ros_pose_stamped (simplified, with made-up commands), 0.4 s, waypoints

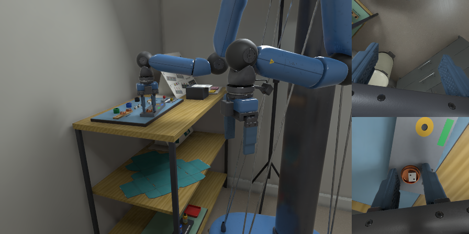R 456 -333 906, 0 0 -100, -100 1 0, 36. L 288 215 939, 0 0 -100, 0 100 0, 94. Base. Camera 578 749 1200, -21 -93 -30, -97 24 -5
right_pose: {position: {x: 0.4563, y: -0.3331, z: 0.9058}, orientation: {x: 0.703, y: -0.711, z: 0.000, w: 0.000}}
right_gripper: {position: 0.0363}
left_pose: {position: {x: 0.2877, y: 0.2154, z: 0.9387}, orientation: {x: 0.000, y: -1.000, z: 0.000, w: 0.000}}
left_gripper: {position: 0.0940}
base: {forward: 0.0000, left: 0.0000, turn_left: 0.000}

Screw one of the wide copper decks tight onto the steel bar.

right_pose: {position: {x: 0.4564, y: -0.3331, z: 0.9059}, orientation: {x: 0.931, y: -0.366, z: 0.000, w: 0.001}}
right_gripper: {position: 0.0243}
left_pose: {position: {x: 0.2878, y: 0.2155, z: 0.9386}, orientation: {x: 0.000, y: -1.000, z: 0.000, w: 0.000}}
